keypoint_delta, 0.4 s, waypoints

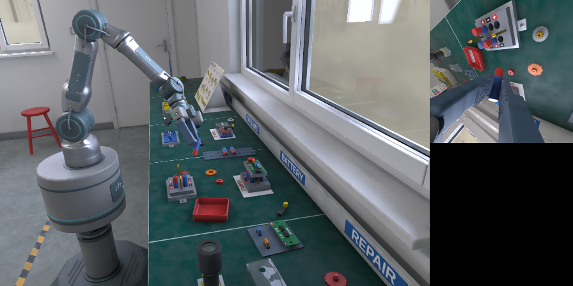R -97 480 1137, 37 76 -54, 38 41 83, 16. Base. Camera 629, -2 39 92, 100 5 0

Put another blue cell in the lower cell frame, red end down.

R454494445509513521519488500 B500501500
